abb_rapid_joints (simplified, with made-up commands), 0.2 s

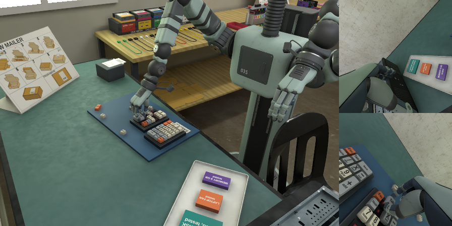R joints 141 15 7 116 11 12 -12, 528 -226 65, 0 -1 -100, 100 1 0, 7, tips 13 25 105, 13 52 106, 6 37 58, -8 34 51. L joints 168 52 49 115 74 -19 -33, 440 281 309, 0 0 -100, -100 0 0, 81, tips 13 10 103, 18 -89 104, 3 -89 105, -11 -90 102. Torso joints 594. Base. Camera 1069 532 686, -57 -62 -55, -74 67 2
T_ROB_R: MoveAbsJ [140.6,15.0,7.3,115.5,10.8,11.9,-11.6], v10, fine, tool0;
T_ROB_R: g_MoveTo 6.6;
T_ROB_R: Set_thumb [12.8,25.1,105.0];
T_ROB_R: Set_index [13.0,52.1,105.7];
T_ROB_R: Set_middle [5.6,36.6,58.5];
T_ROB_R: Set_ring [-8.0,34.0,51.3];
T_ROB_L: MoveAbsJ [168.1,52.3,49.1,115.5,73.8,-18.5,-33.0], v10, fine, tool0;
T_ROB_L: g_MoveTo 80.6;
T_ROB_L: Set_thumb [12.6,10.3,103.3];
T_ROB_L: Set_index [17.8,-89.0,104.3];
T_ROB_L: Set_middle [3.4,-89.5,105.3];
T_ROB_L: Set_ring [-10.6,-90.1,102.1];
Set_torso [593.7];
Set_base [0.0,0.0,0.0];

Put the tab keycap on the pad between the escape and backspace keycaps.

T_ROB_R: MoveAbsJ [140.1,14.9,7.4,115.4,10.9,12.2,-11.4], v20, fine, tool0;
T_ROB_R: g_MoveTo 0.0;
T_ROB_R: Set_thumb [13.2,31.0,103.8];
T_ROB_R: Set_index [13.9,45.4,103.8];
T_ROB_R: Set_middle [5.6,36.5,58.4];
T_ROB_R: Set_ring [-8.0,34.0,51.2];
Set_base [-0.1,-0.2,0.0];
